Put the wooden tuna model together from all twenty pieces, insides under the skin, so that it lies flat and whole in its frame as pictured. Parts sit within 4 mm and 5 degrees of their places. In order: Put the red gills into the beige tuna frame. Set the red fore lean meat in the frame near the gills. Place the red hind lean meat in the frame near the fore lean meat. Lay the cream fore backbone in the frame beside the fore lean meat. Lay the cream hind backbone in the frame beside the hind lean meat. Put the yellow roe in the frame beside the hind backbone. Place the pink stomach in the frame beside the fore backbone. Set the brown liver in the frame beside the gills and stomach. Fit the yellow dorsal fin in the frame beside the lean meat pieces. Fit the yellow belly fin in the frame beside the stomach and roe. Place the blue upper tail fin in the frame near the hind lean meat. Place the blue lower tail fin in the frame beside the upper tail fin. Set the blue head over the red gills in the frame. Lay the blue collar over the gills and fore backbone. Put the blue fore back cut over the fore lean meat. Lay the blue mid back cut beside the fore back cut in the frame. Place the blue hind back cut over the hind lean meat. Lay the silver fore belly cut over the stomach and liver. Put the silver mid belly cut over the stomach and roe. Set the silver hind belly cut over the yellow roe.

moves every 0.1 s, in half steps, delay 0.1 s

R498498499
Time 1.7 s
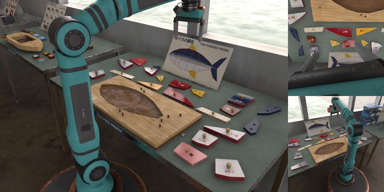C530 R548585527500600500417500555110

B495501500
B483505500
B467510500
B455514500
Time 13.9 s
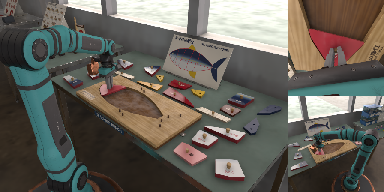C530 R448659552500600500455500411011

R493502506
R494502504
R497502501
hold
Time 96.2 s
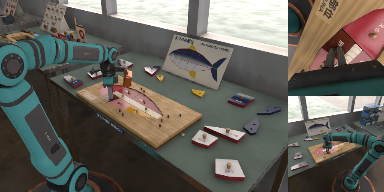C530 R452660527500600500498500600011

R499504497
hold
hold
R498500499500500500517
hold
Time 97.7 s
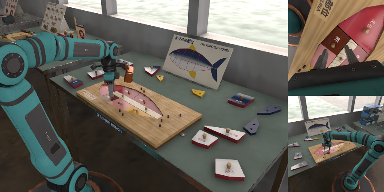C530 R455654529500600500503500600059

R609490610500560500500
R620494620500566500500
R625498624500568500500
R625498624501568498500
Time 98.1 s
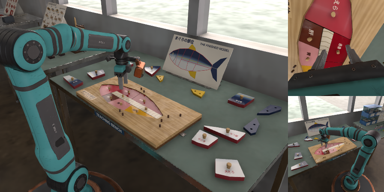C530 R470652545500600500533500594059

R625498624501568498500
R625498624501568498500
R625498624501570498500
R624500626500570500500
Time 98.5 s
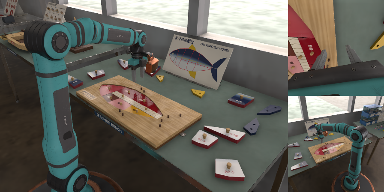C530 R490651565500600500565500576059

R623502623500568500500
R616504615500564500500
R604504602501556498500
R579502580501544498500
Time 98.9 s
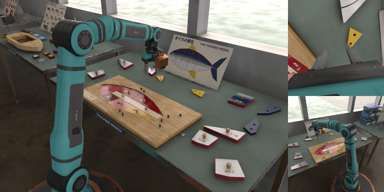C530 R509652584499600499588501547059

R555502554501530498500
R530500531501518498500
hold
hold
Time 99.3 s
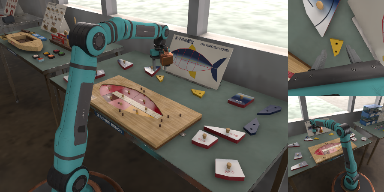C530 R520653595500600499596500528059

hold
hold
R501516498
R501534498502500501500
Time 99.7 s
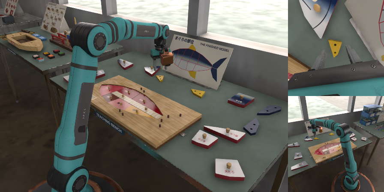C530 R521653596500600499596500527059

R501552498
R498558499
R498554499
R498544499
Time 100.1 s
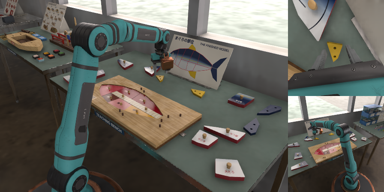C530 R521660596500600500596500527059

R498530499
R499518497
hold
hold
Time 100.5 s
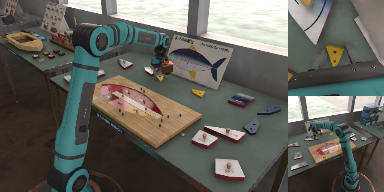C530 R521666596500600500596500527059

hold
R500498500500500500460
R500498500500500500460
R498498499500500500460
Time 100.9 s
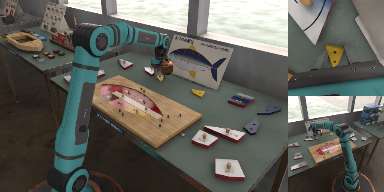C530 R521666596500600500596500527046

R498498499500500500490
R498498499500500500490
R498498499500500500490
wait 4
R499486497
R499474497
R499454497
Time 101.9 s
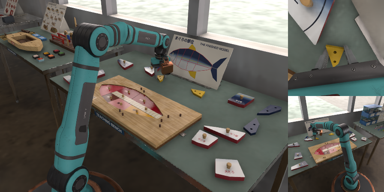C530 R521666596500600500596500527046

R497440497
R492438488500498500500
R483442473500494500500
R466456442500486500500
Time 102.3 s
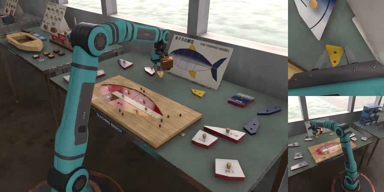C530 R520656595500600500596500528046

R449468412500478500500
R430480380500470500500
R417488359500464500500
R409494347500460500500
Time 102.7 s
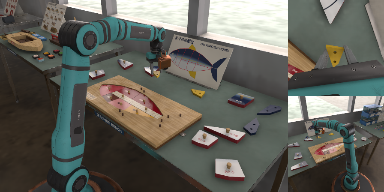C530 R511653579500600500591500541046

R408496345498460499500
R413502353498462499500
R423506371498466499500
R439508399500474500500
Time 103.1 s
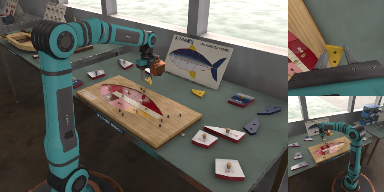C530 R499653558500600500582499557046

R457506429499482502500
R474504458
R489504480
R497502492500498500500
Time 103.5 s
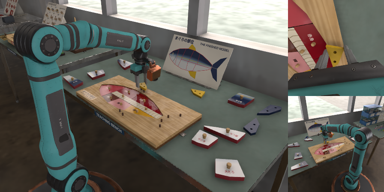C530 R492654547500600500576500565046

hold
hold
hold
R498500499
R496502498
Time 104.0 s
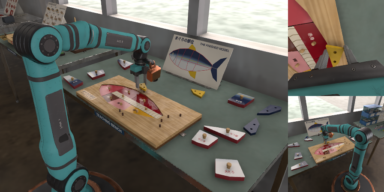C530 R492654547500600500576500565046

R496506498
R498510499
R499512497
R499512497
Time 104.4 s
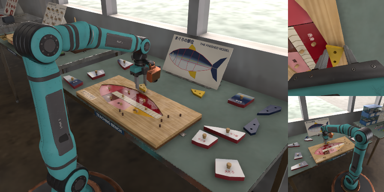C530 R492656547500600500576500565046

R499512497
R498512499
R498512499
R498510499
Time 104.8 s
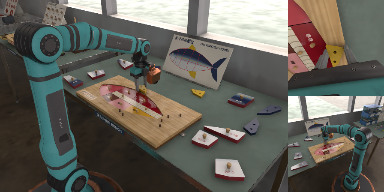C530 R492658547500600500576500565046

hold
hold
hold
R501500498500500500510
R501500498500500500509
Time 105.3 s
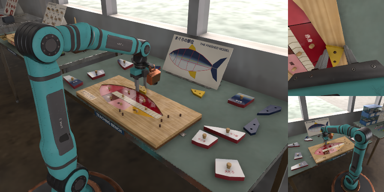C530 R492659547500600500576500565046

hold
R498498499
R498496499
R498490499
R498484499
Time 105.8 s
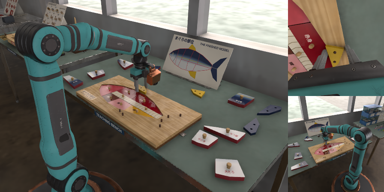C530 R492659547500600500576500565055

R498474499
R501466498
R512464497
R530468496500500500516
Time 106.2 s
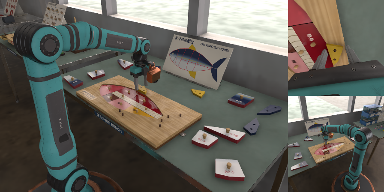C530 R492656547500600500576500565055

R561476494500502500500
R594484490
R627488488500504500500
R651492485500504500500
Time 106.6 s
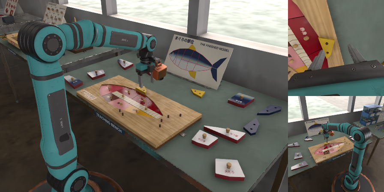C530 R502652546500600500576500565071

R664496484499506497500
R669498482499506497500
R671498483499506497500
R671498483501506498500
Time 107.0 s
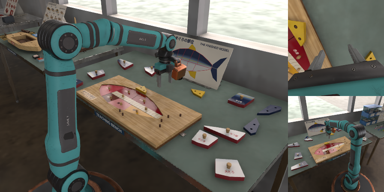C530 R527652544500600500578500563071

R671498483
R669500482501506498500
R658502483
R642502485
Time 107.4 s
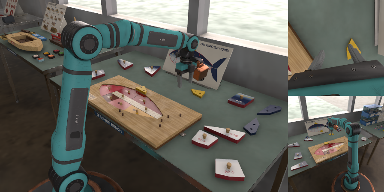C530 R554652541500600500580500560071

R609502490498504499500
R575502493
R541500496
hold
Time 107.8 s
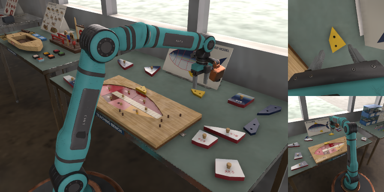C530 R571653540499600500581501559071

R504498500501500498500
hold
R498498499
hold
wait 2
